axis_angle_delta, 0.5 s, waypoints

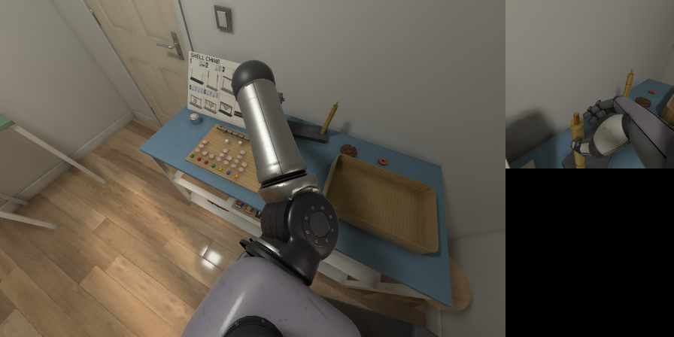R 415 -690 989, 46 -56 -69, -80 -60 -3, 35, tips 12 16 105, 20 63 105, 5 63 105, -8 34 55. Base. Head -55 58. Camera 91 -60 1492, 30 -43 -85, -82 -57 0

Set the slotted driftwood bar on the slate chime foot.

position: -1.2 1.5 1.8; rotation: -0.20 0.01 -0.98 0.1; gripper: 3.5; thumb: 0.0 0.0 0.0; index: 0.0 0.0 0.0; middle: 0.0 0.0 0.0; ring: 0.0 0.0 0.0
